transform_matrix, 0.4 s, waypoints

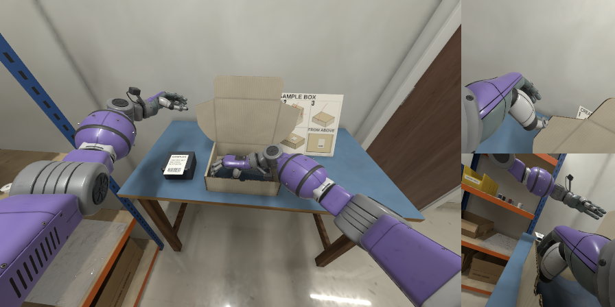R 556 -9 63, -5 54 -84, 31 81 50, 42, tips 16 19 125, 21 75 126, 4 75 125, -13 76 122. L 784 116 276, 20 -92 -35, -98 -16 -14, 42, tips 15 -18 124, 21 -75 126, 4 -76 125, -12 -76 122. Base. Head -6 41. Camera 167 -9 532, 75 -8 -66, -10 -99 0
right matrix: -0.951 0.306 -0.051 0.556 0.231 0.809 0.540 -0.009 0.206 0.502 -0.840 0.063; gripper: 0.042; thumb: 0.016 0.019 0.125; index: 0.021 0.075 0.126; middle: 0.004 0.075 0.125; ring: -0.013 0.076 0.122
left matrix: -0.072 -0.977 0.202 0.784 -0.369 -0.163 -0.915 0.116 0.927 -0.140 -0.348 0.276; gripper: 0.042; thumb: 0.015 -0.018 0.124; index: 0.021 -0.075 0.126; middle: 0.004 -0.076 0.125; ring: -0.012 -0.076 0.122
base: 0.000 0.000 0.000
head: -0.105 0.714

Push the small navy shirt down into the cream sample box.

right matrix: -0.950 0.307 -0.049 0.553 0.234 0.810 0.537 -0.026 0.204 0.499 -0.842 0.048; thumb: 0.015 0.018 0.125; index: 0.021 0.074 0.125
left matrix: -0.074 -0.977 0.201 0.783 -0.374 -0.159 -0.914 0.115 0.924 -0.143 -0.354 0.275; thumb: 0.015 -0.019 0.124; index: 0.021 -0.076 0.126
head: -0.102 0.714
